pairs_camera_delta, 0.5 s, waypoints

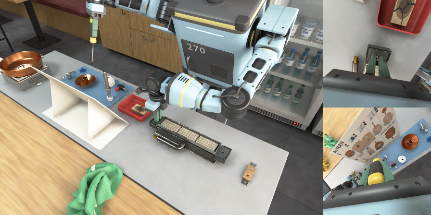R -295 -323 996, -17 89 43, -45 -46 77, 29. L -18 46 1049, 2 74 67, 58 -55 59, 10. Base. Camera 802, -1 -74 -67

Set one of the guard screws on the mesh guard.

R: position x=+0 y=+0 z=+0 grip=-29 | L: position x=-1 y=-2 z=+4 grip=-10 | base forward=+0 left=+0 turn_left=+0.0
